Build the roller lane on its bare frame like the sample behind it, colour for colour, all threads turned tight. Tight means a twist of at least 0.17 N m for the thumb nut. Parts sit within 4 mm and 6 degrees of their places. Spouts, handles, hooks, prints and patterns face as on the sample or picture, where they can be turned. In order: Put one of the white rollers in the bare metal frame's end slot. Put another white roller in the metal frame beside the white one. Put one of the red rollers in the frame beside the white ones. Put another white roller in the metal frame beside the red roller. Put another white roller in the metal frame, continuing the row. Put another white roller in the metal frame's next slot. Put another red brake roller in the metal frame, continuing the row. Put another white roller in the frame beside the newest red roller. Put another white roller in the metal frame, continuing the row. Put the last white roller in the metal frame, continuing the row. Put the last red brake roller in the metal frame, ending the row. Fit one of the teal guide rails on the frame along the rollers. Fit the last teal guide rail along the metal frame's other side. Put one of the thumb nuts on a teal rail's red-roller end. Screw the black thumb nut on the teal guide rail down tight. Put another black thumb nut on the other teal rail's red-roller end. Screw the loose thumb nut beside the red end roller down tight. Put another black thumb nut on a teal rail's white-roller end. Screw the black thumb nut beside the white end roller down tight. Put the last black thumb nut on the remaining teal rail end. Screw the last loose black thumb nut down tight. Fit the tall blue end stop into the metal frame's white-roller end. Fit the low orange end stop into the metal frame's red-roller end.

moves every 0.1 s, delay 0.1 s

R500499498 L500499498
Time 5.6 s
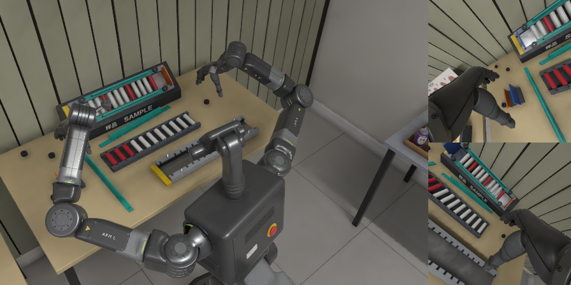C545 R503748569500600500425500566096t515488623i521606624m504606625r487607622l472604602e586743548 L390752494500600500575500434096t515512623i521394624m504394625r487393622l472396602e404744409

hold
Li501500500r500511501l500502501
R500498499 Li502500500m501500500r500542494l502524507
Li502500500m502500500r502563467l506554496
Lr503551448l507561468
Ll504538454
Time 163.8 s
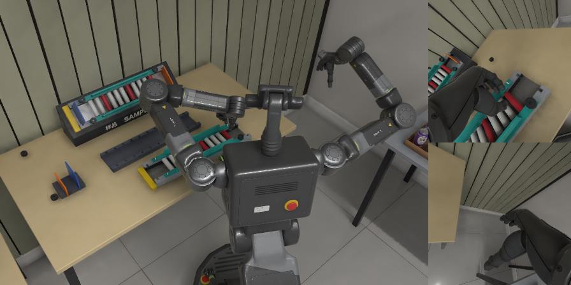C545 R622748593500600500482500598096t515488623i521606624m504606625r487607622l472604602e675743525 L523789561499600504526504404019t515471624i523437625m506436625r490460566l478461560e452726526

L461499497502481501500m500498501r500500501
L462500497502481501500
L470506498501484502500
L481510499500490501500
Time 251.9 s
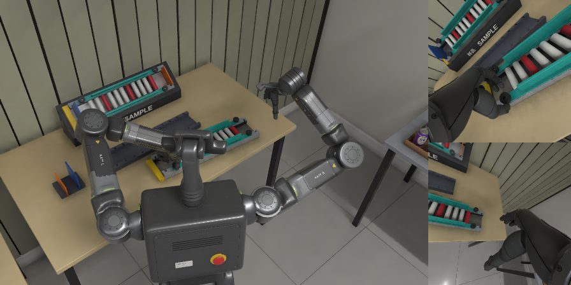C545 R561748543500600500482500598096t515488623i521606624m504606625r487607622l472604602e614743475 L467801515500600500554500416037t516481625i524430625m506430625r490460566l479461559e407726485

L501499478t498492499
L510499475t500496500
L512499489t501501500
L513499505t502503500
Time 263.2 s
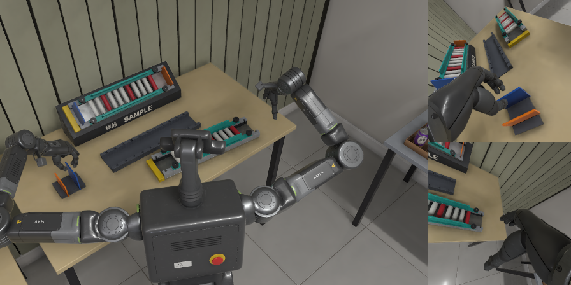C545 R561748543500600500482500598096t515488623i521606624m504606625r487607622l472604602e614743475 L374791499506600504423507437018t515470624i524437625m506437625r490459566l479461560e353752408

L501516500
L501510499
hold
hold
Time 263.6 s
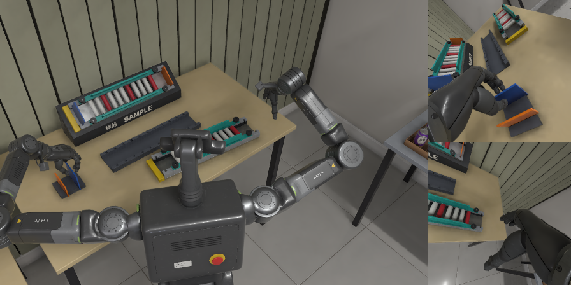C545 R561748543500600500482500598096t515488623i521606624m504606625r487607622l472604602e614743475 L374795499506600504423507437018t515470624i524437625m506437625r490459566l479461560e353752408

Lt500497500i500503500m500503500
Lt500494500i500505500m500505500
Li500505500m500505500
Lt500495500i500505500m500505500
Lt500495500i500505500m500505500
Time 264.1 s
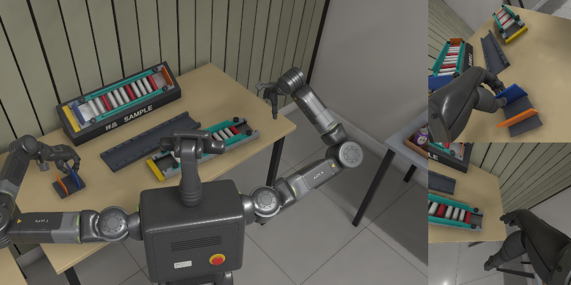C545 R561748543500600500482500598096t515488623i521606624m504606625r487607622l472604602e614743475 L374795499506600504423507437007t515464624i524442626m506442625r490459566l479461560e353752408

Lt500495500i500505500m500505500
Lt500497500i500506500m500505500
Lt500495498i499502499m500502499
Lt501488495i498504497m500504497r500500498l500500498
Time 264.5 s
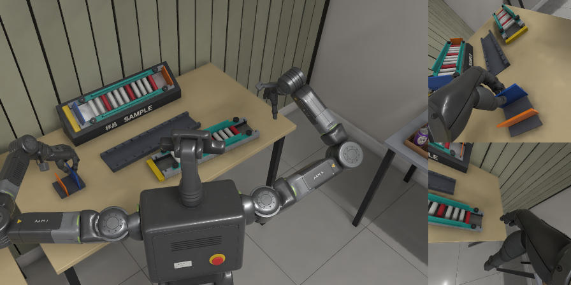C545 R561748543500600500482500598096t515488623i521606624m504606625r487607622l472604602e614743475 L374795499506600504423507437002t515463625i524446626m506446626r490459566l479461560e353752408

L500500500t502482493i498506497m499506496r500500497l501500497
L500498500t502482493i498508497m499507496
L500491499t502484494m499508496r500500497l501499497
L500483499i498509496r500500497
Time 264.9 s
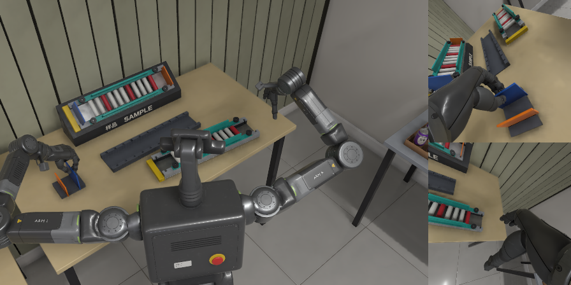C545 R561748543500600500482500598096t515488623i521606624m504606625r487607622l472604602e614743475 L374795499506600504423507437000t515461624i523446626m506445625r490460563l479461557e353752408

L500474499l500500498
L500467498r500500497l500500498
L500463498
L502464499i499508497r500499497l500499498
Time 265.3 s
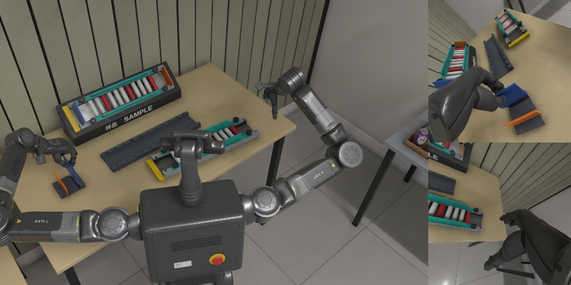C545 R561748543500600500482500598096t515488623i521606624m504606625r487607622l472604602e614743475 L374785499506600504423507437000t515461624i523446625m506446625r490460560l479460554e353751408

L514472502
Re499500500 L529481506500501500500e501488508
L543491510500502500500r499499498l500499498e502486512
L552498513500502500500e502485516
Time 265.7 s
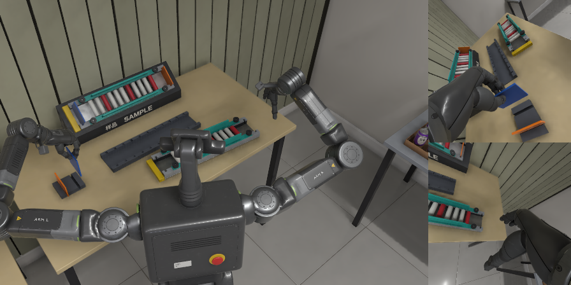C545 R561748543500600500482500598096t515488623i521606624m504606625r487607622l472604602e614743475 L381775500506600504422507438000t515461624i524446625m506446625r490459558l479459552e353748411

L556503514500502500500e502486519
L557502514500502500500e503485523
L557502514501503499500e505483527
Re501497498 L557503513e507481529
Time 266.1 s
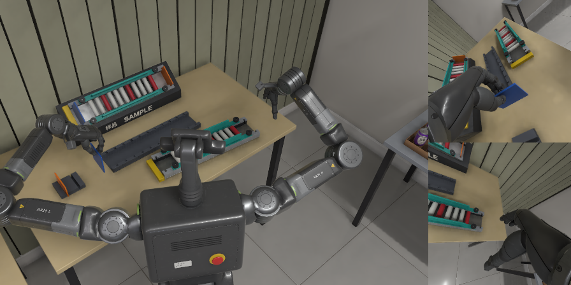C545 R561748543500600500482500598096t515488623i521606624m504606625r487607622l472604602e614744476 L402776506505600504420507440000t515461624i524446625m506446625r490458556l478459551e354742419

L556503513500502500500
L557502513500502500500
L557503514500503500500e516479540
L557503514501503499500e518478538
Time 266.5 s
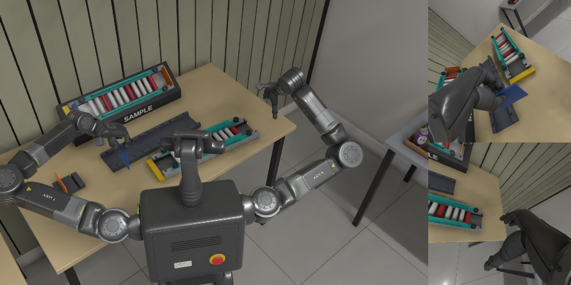C545 R561748543500600500482500598096t515488623i521606624m504606625r487607622l472604602e614743475 L427778513505600503418506443000t515461624i524446625m506446625r490458556l478459551e359732436

L555504513e522479539
L554505512501502499500e525482540
L550508511501502500500e526485538
L542512510501502500500e526488534
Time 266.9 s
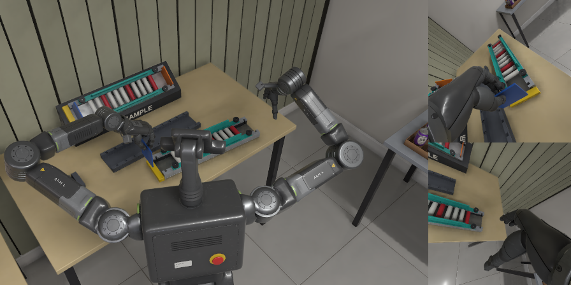C545 R561748543500600500482500598096t515488623i521606624m504606625r487607622l472604602e614743475 L446780517506600504417507445000t515461624i524446625m506446625r490458556l478459551e366726447

L526515506
L512515503
L503510500500500499500
hold
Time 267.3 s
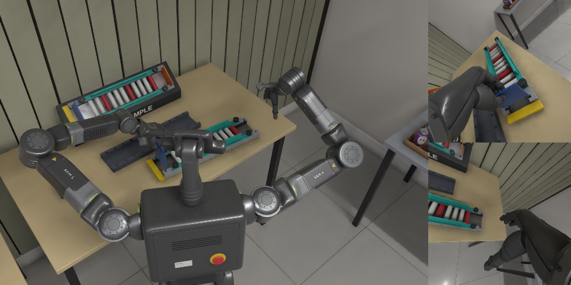C545 R561748543500600500482500598096t515488623i521606624m504606625r487607622l472604602e614743475 L456786520506600504416507446000t515461624i524446625m506446625r490458556l478459551e374723458

hold
L499498499
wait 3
L498499498
hold
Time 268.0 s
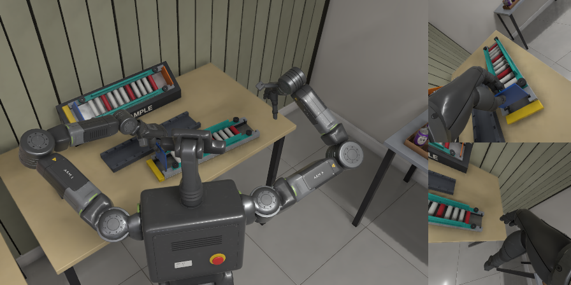C545 R561748543500600500482500598096t515488623i521606624m504606625r487607622l472604602e614743475 L456786520506600504416507446000t515461624i524446625m506446625r490458556l478459551e373724458

hold
L499499499
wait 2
L498500498501499500500
L497503496
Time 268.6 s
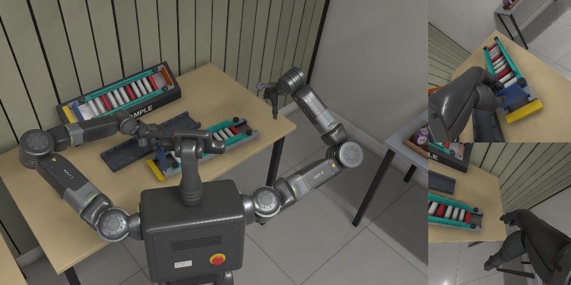C545 R561748543500600500482500598096t515488623i521606624m504606625r487607622l472604602e614743475 L456786520506600504416507446000t515461624i524446625m506446625r490458556l478459551e373724458

L497505496501499499500
L498507498
L499509499
L500511499
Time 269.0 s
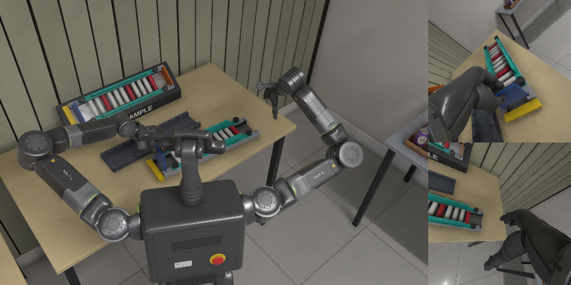C545 R561748543500600500482500598096t515488623i521606624m504606625r487607622l472604602e614743475 L455788519507600505417508445000t515461624i524446625m506446625r490458556l478459551e372724457

L500513499
L500512499
L499507499
L499502498
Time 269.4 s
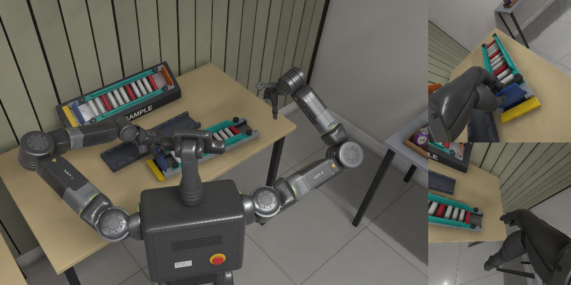C545 R561748543500600500482500598096t515488623i521606624m504606625r487607622l472604602e614743475 L455793519507600505417508445000t515461624i524446625m506446625r490458556l478459551e372726458

hold
hold
hold
Lt501492497i499504498m500504498
Lt499500500i500501500m500501500
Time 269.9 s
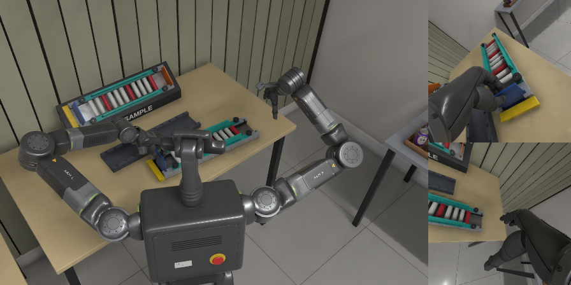C545 R561748543500600500482500598096t515488623i521606624m504606625r487607622l472604602e614743475 L455794519507600505417508445000t515461624i524446625m506446625r490458556l478459551e372726458

Lt500501500i500499500m500499500
Lt500501500i500498500m500498500
Lt500501500i500497500m500497500
Lt500502500i500497500m500497500
Lt500506500i500494500m500494500r500500503l500500502
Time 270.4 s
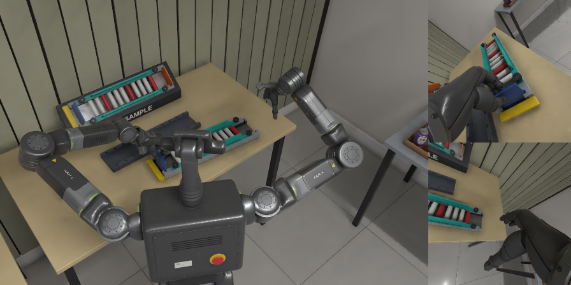C545 R561748543500600500482500598096t515488623i521606624m504606625r487607622l472604602e614743475 L455794519507600505417508445005t514463624i524443625m506443625r490458556l478459551e372726458

Lr500501504l500501503
Lr500502508l501502506
Lr500501506
L499496499l500500503
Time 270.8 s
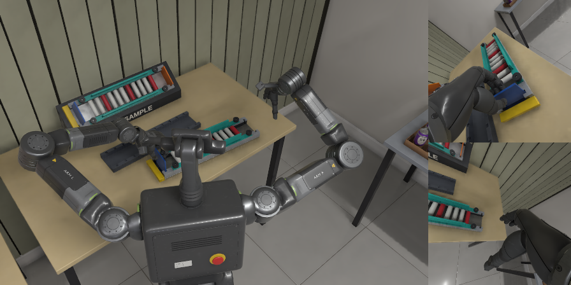C545 R561748543500600500482500598096t515488623i521606624m504606625r487607622l472604602e614743475 L455794519507600505417508445016t514469624i524438625m506437625r490460562l478460556e372726458

L499490499r500500502l500500502e501495498
L499479499r500500502l500500502e502489495
L500467499e501488493
L500464499
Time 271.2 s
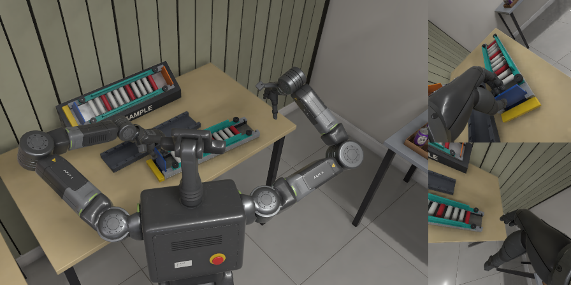C545 R561748543500600500482500598096t515488623i521606624m504606625r487607622l472604602e614743475 L455791519507600505417508445016t515469624i524438625m506437625r490460565l478460558e372724457

L499470499
L499482499
hold
hold
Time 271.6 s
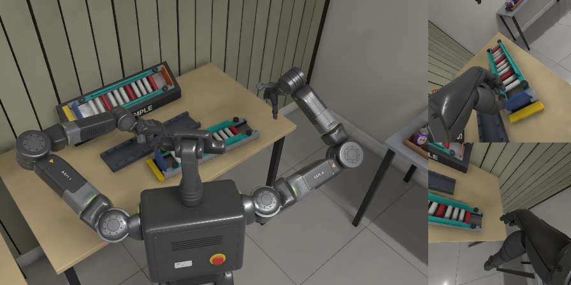C545 R561748543500600500482500598096t515488623i521606624m504606625r487607622l472604602e614743475 L455780519507600505417508445016t515469624i524438625m506437625r490460566l478461559e372722455

hold
hold
hold
L499499499 B501497502
B505488509
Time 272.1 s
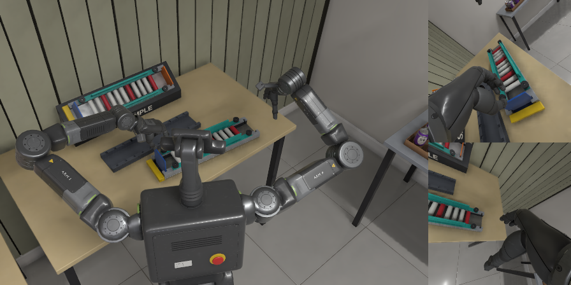C545 R561748543500600500482500598096t515488623i521606624m504606625r487607622l472604602e614743475 L455779519507600505417508445016t515469624i524438625m506437625r490460566l478461559e372722455

B510476519
B516464529
L505500502500500501500 B520454535
B523447541
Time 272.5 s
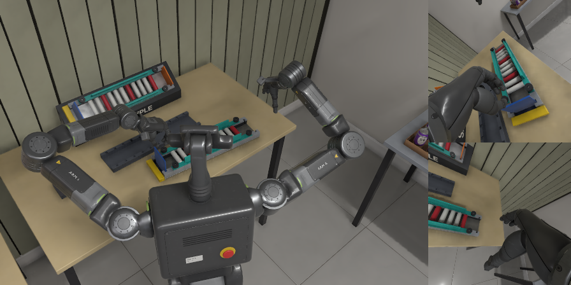C545 R562748554500600500476500597096t515488623i521606624m504606625r487607622l472604602e619743486 L458779523507600505420509440016t515469624i524438625m506437625r490460566l478461559e378722454

B525443544
L498499499 B526442546
B524445543
B521451538
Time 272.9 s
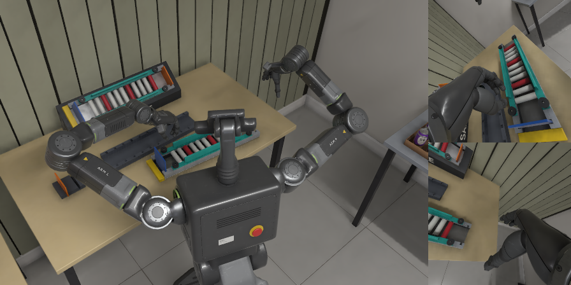C545 R565748577500600500463500593096t515488623i521606624m504606625r487607622l472604602e629743517 L466779533505600506429508431016t515469624i524438625m506437625r490460566l478460559e394722455

B518460531
B513470524
B507483514
hold
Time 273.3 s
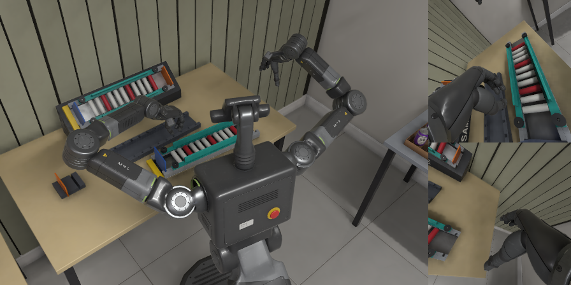C545 R564749593500600499456501590096t515488623i521606624m504606625r487607622l472604602e634743541 L469779541505600506435508425016t515469624i524438625m506437625r490460566l478460559e406722455

hold
hold
hold
hold
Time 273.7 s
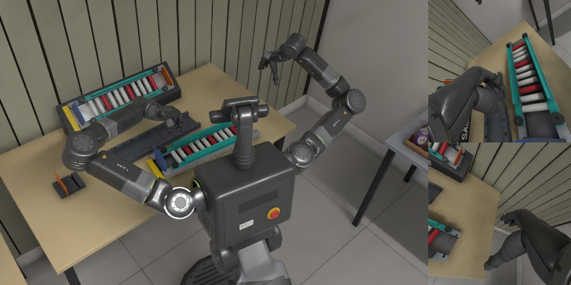C545 R563748592500600500455500589096t515488623i521606624m504606625r487607622l472604602e634743542 L469779540505600507435509424016t515469624i524438625m506437625r490460566l478460559e407722455

hold
hold
hold
hold
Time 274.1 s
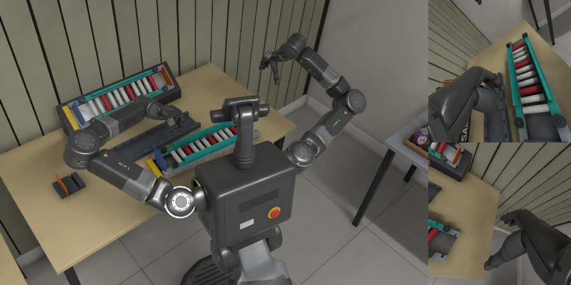C545 R564748593500600500455500589096t515488623i521606624m504606625r487607622l472604602e634743542 L469779541505600507435508425016t515469624i524438625m506437625r490460566l478460559e407722456

hold
hold
L493500496t500501500i499499500m500499500
L484500491500501500500
L469502484i500499500
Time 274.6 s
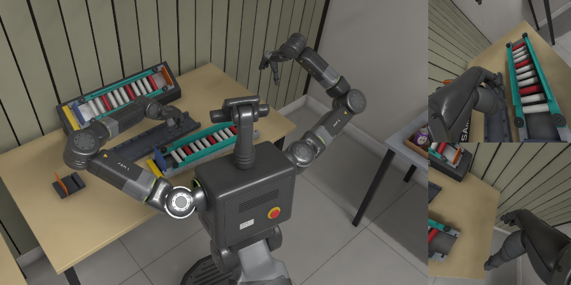C545 R564748593500600500455500589096t515488623i521606624m504606625r487607622l472604602e634743542 L469779540505600507435508425017t515469624i524437625m506437625r490460566l478460559e407722456

L457503478500502500500e485521467
L449504475500502500500e485523460
L447503474500503500500e488524461
L447504474500503500500e491523462
